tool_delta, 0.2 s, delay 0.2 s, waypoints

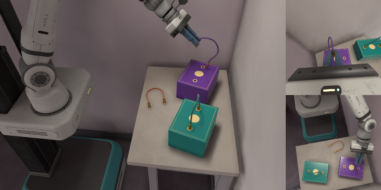R 173 550 834, 70 63 -35, -45 1 -89, 9. Camera 1498, -4 71 71, 100 6 0

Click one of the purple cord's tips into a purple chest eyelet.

R444549560502520497491
